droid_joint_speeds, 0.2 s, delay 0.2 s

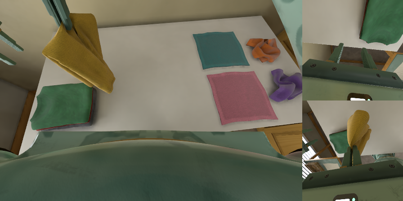R joints 121 -15 -85 66 -99 99 51, 409 203 1113, -1 26 -97, 5 -97 -26, 4. L joints 96 81 -80 101 130 -119 -30, 436 479 982, -1 2 -100, -100 0 1, 52. Torso joints 281. Base. Head 0 69. Camera 145 0 1290, 36 0 -93, 0 -100 0

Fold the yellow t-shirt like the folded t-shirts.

[-0.18, 0.25, -0.06, 0.36, -0.05, -0.16, 0.01, 1.00, 0.00, 0.00, 0.00, 0.00, 0.00, 0.00, 0.00, 0.53, 0.000, 0.000, 0.000, 0.00, 0.00, 0.00]
